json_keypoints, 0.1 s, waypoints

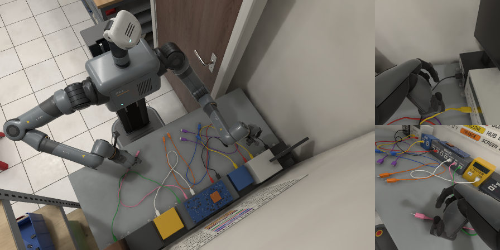R 316 -153 49, -16 24 -96, 93 37 -6, 9, tips 17 29 107, 26 64 109, 6 44 75, -13 40 67. L 578 431 121, 38 5 -92, 33 -94 9, 13, tips 17 -26 108, 26 -67 109, 6 -44 74, -13 -40 67. Base. Camera 674 -149 1342, -26 25 -93, 53 84 7
{"right": {"points": [335.0, -181.8, 164.1, 302.9, -158.6, 49.9, 329.4, -148.0, 48.2], "thumb": [17.2, 28.6, 107.3], "index": [25.5, 63.9, 108.8], "middle": [5.6, 43.5, 75.0], "ring": [-13.1, 40.0, 66.9]}, "left": {"points": [532.1, 424.9, 231.4, 583.5, 415.3, 122.2, 572.8, 446.2, 119.3], "thumb": [16.8, -26.0, 107.8], "index": [25.8, -66.8, 109.0], "middle": [5.6, -43.8, 74.4], "ring": [-13.1, -40.3, 66.5]}, "base": [0.0, 0.0, 0.000]}

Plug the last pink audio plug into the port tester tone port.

{"right": {"points": [325.7, -160.8, 131.4, 292.0, -137.6, 17.6, 319.6, -126.6, 15.6], "thumb": [17.1, 29.7, 107.3], "index": [25.7, 63.9, 108.8], "middle": [5.6, 43.3, 74.3], "ring": [-13.3, 40.3, 66.4]}, "left": {"points": [532.1, 425.2, 230.6, 583.3, 415.2, 121.3, 572.7, 446.3, 118.4], "thumb": [16.1, -25.8, 107.5], "index": [25.8, -66.5, 109.0], "middle": [5.6, -43.5, 74.0], "ring": [-13.2, -40.3, 66.6]}}
